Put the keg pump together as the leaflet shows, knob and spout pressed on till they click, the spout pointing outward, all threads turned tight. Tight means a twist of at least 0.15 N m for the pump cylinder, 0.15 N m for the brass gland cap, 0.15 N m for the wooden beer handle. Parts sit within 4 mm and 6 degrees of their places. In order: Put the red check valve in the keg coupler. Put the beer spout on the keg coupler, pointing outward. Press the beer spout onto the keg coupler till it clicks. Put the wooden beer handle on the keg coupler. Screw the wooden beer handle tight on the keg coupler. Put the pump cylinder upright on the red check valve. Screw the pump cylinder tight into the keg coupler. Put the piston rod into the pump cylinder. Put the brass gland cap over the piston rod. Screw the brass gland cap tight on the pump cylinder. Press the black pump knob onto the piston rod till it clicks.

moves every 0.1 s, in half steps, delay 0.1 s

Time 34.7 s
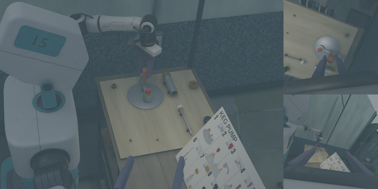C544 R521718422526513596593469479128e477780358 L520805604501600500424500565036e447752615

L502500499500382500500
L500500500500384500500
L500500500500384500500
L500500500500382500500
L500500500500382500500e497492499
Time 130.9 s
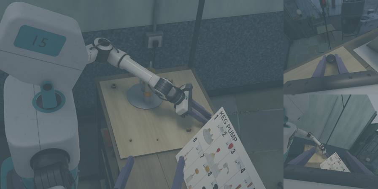C544 R521718422526513596593469479128e477780358 L591827558579560491489500401036e472769597

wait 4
L497474502
L491444505
L478422511
L463414516500502500500e468450536
L452412522e455448541
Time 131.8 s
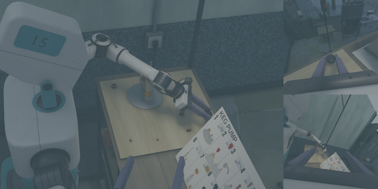C544 R521718422526513596593469479128e477780358 L590819558579560491489500401036e470764601

L444416527e448454541
L439420530501504502500
L433424532
L431428533498502501500
L429430534498502501500
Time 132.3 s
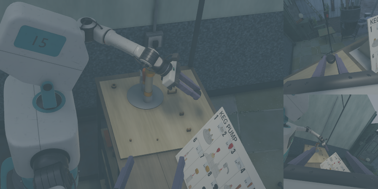C544 R521718422526513596593469479128e477780358 L573793566579560490487501401036e455752612

L427434537
L424436537500502500500
L422440538500504500500
L421442539
L419446540
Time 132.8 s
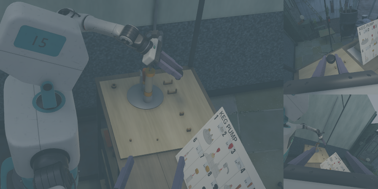C544 R521718422526513596593469479128e477780358 L552775576579560488485500401036e433748619

L417450541501502502500
L419462540
L427474537
L448496527498502501500
L470514516
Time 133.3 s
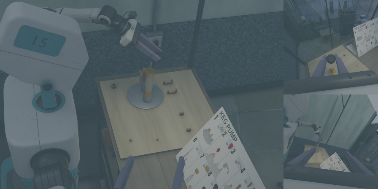C544 R521718422526513596593469479128e477780358 L530763587579560487484500401036e411750619

L488514507
hold
hold
hold
L500504500
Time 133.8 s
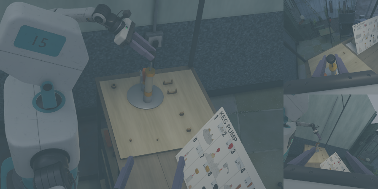C544 R521718422526513596593469479128e477780358 L526766588579560486483500401036e406751618

L500510500502500499500
L500518500
L499524498
L500522500
L500514500
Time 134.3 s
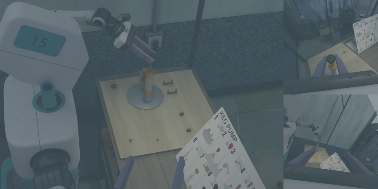C544 R521718422526513596593469479128e477780358 L526770588579560486483500401036e405751618

L500508500
hold
hold
hold
L500510500
L500516500
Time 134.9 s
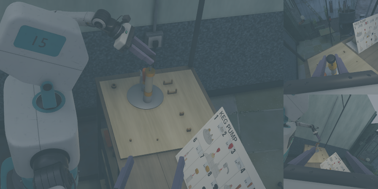C544 R521718422526513596593469479128e477780358 L526771588579560486483501401036e404752618

L500522500
L500528500
L500532500
L500534500
hold
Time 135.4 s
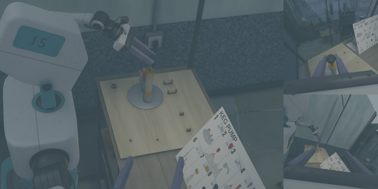C544 R521718422526513596593469479128e477780358 L526771588581557487483501401036e402752618

hold
L500526500
L500516500
L500510500
L500504500
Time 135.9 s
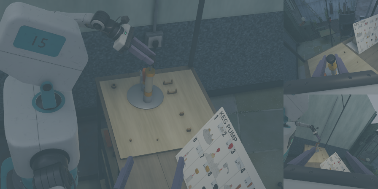C544 R521718422526513596593469479128e477780358 L526771588580558487483501401036e403752618

L500502500
hold
hold
L500502500499500503524
hold
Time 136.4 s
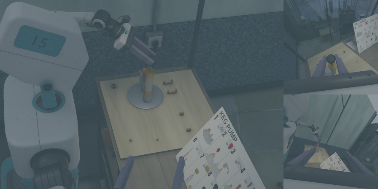C544 R521718422526513596593469479128e477780358 L526771588579560487483501401036e404752618

hold
L500502500500500500500
L500500500
hold
L496496500
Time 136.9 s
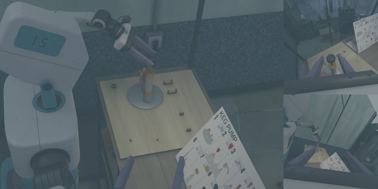C544 R521718422526513596593469479128e477780358 L526772588579560486483500401060e404752618

L474480504
L451460509
L437444512e459512490
L436438511e467514488
L442438509e478510490
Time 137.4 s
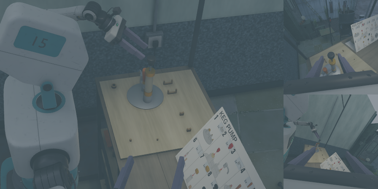C544 R521718422526513596593469479128e477780358 L515762590579560487483500401060e397753616

L451444509e487506494
L463458508e493506497
L475472506
L489486502
L497496499
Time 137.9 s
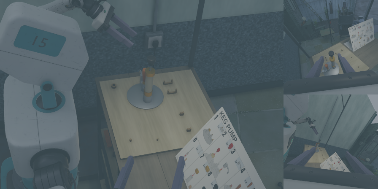C544 R521718422526513596593469479128e477780358 L505750592579560487483500401060e393755615

hold
hold
hold
hold
hold
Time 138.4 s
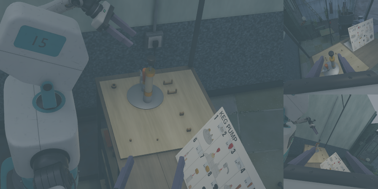C544 R521718422526513596593469479128e477780358 L505750592579560486483500401060e393755615

hold
hold
hold
hold
hold
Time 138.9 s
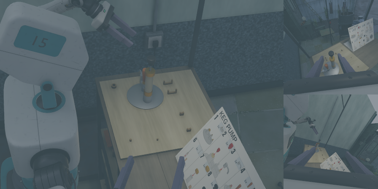C544 R521718422526513596593469479128e477780358 L505750592579560486483500401060e393755615

done
